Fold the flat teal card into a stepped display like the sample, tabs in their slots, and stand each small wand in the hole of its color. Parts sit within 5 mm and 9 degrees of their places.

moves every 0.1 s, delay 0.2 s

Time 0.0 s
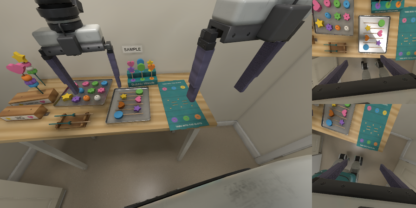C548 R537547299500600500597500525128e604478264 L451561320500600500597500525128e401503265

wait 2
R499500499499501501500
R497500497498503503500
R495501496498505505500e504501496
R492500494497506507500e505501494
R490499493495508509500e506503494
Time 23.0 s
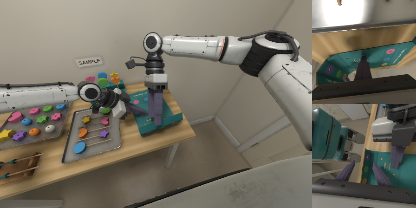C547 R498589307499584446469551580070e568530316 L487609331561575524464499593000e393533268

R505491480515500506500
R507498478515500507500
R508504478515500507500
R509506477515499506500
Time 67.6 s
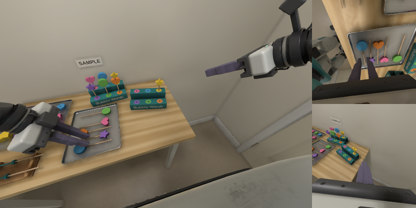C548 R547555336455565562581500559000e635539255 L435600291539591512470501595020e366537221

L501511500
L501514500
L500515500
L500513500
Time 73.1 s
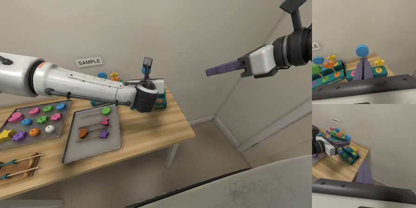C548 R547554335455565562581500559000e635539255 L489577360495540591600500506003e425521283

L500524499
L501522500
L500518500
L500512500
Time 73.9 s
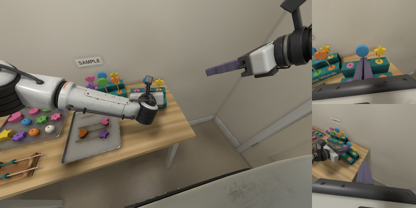C548 R547554336455565562581500559000e635539255 L489592360495540591600500506003e427530284

hold
L500500500500500500517
hold
hold
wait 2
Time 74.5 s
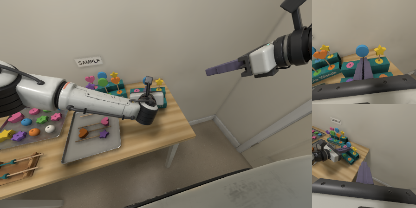C548 R547554336455565562581500559000e635539255 L489593360495540591600500506006e427531284

hold
L500500497
L500500493e501497500
L501498487e501496500
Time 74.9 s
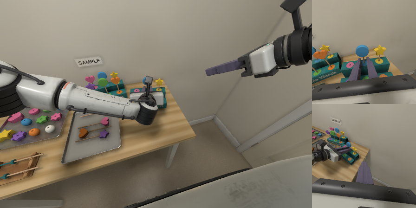C548 R547554336455565562581500559000e635539255 L489593360495540591600500506020e427531284

L501493480e498493499
L496490479497500503500
L488490483493501509500
L477495487487503515500
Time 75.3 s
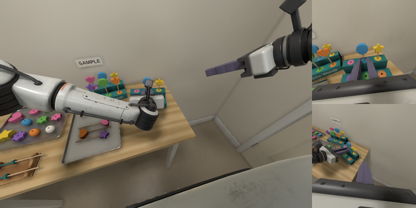C548 R547554336455565562581500559000e635539255 L489592354495540591600500506020e427529284

L467504490480505521500e484468489
L460509490476507524500e485467487
L459509487475509524500
L460509484474511523500
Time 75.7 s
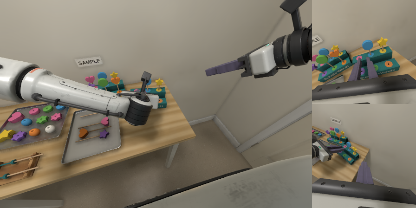C548 R547554336455565562581500559000e635539255 L480590348488555582598522499020e421518281

L461509481473512521500
L462508479472513519500
L462506477471515517500
L463505474470516515500
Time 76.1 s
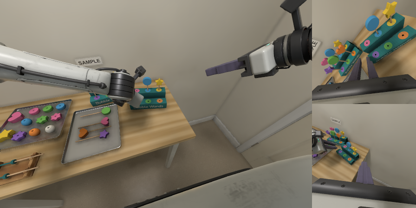C548 R547554336455565562581500559000e635539255 L462594341477577559582548470020e415508275

L465504473470517513500
L467503472470517511500e494500497
L468501471469518508500e495502498
L470500472470517506500
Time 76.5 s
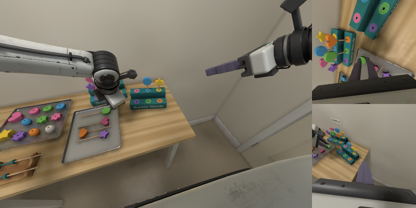C548 R547554336455565562581500559000e635539255 L445596330468591528559542431020e409507272

L474502474473516504500
L481505481480512502500
L490508490489506501500
L496507496495502501500
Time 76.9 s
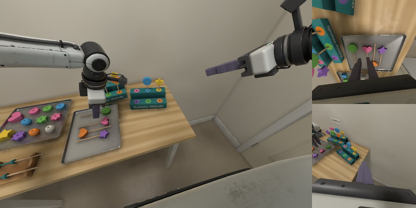C548 R547554335455565562581500559000e635539255 L432596318462593495535510407020e407509271

L500504499
L500501500
hold
hold
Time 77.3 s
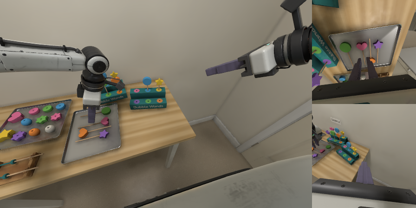C548 R547554336455565562581500559000e635539255 L430599315461591487530499405020e407512273

L500503501
L501506501
L501511500501501500500
L501514500
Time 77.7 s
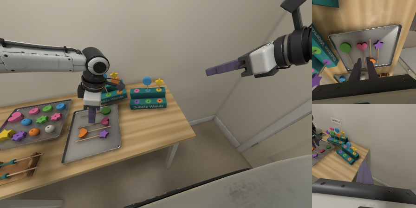C548 R547554336455565562581500559000e635539255 L430600315461591487530500405020e407512273

L501514500
L501513501e503504503
L500512501
L500509500
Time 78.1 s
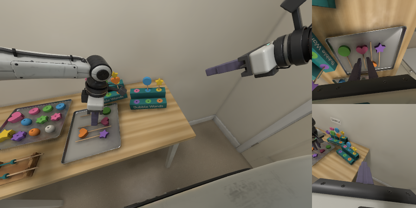C548 R547554335455565562581500559000e635539255 L430605315461591488529500404020e407515274

L500505500
L500502500500500500480
hold
hold
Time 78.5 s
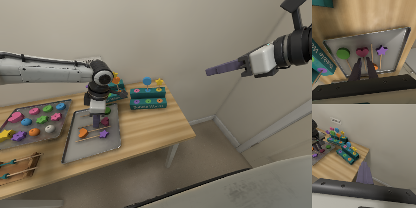C548 R547554335455565562581500559000e635539255 L430609315461591488529500404020e408516275

hold
hold
hold
hold
L500498500
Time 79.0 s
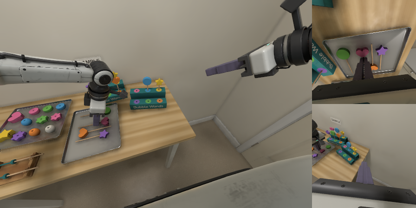C548 R547554336455565562581500559000e635539255 L430609315461591488529500404004e408516275

L500495500
L500489500
L501482501501500499500
L503476505505497499500
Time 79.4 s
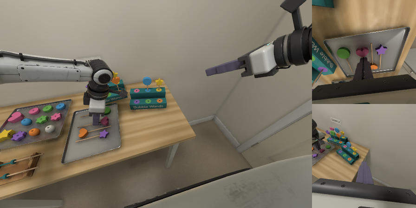C548 R547554336455565562581500559000e635539255 L430607315461591488529500404003e408516275

L505474511511493500500
L511480520519489499500e500482493
L515486528526485497500e501483493
L518488531530483494500
